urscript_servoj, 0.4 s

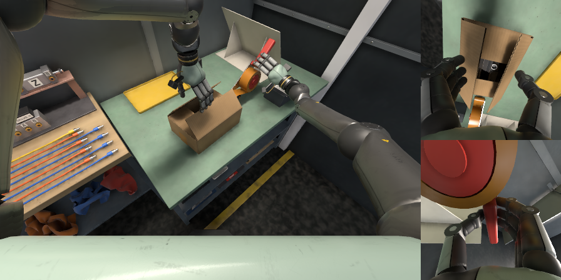R joints 63 29 -89 36 33 31 48, 876 -236 189, 80 59 13, -47 49 73, 16, tips 0 -17 144, 23 16 146, 0 16 146, -23 16 147. L joints 118 9 -122 77 -68 34 32, 602 60 202, -2 -2 -100, 59 81 -3, 92, tips 0 56 145, 23 -54 146, 0 -54 146, -23 -55 147. Torso joints 708. Base. Head 0 55. Camera 129 -2 623, 57 0 -82, 0 -100 0
servoj([1.1032, 0.5093, -1.5575, 0.6201, 0.5721, 0.5406, 0.8328]) # right
rq_move(224) # right
set_thumb([0.000, -0.017, 0.144]) # right
set_index([0.023, 0.016, 0.146]) # right
set_middle([0.000, 0.016, 0.146]) # right
set_ring([-0.023, 0.016, 0.147]) # right
servoj([2.0586, 0.1500, -2.1310, 1.3524, -1.1891, 0.5941, 0.5505]) # left
rq_move(69) # left
set_thumb([0.000, 0.056, 0.145]) # left
set_index([0.023, -0.054, 0.146]) # left
set_middle([0.000, -0.054, 0.146]) # left
set_ring([-0.023, -0.055, 0.147]) # left
set_torso([0.708])
set_base([0.000, 0.000, 0.0000])
set_head([0.0003, 0.9610])

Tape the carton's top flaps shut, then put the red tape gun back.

servoj([1.0386, 0.4491, -1.5193, 0.5548, 0.6035, 0.5755, 0.8017]) # right
rq_move(254) # right
set_thumb([0.000, 0.014, 0.126]) # right
set_index([0.023, -0.002, 0.138]) # right
set_middle([0.000, -0.002, 0.139]) # right
set_ring([-0.023, -0.003, 0.139]) # right
servoj([1.9305, 0.1617, -2.1429, 1.3576, -1.1198, 0.4803, 0.5792]) # left
rq_move(68) # left
set_index([0.023, -0.055, 0.147]) # left
set_base([0.000, 0.000, -0.0003])
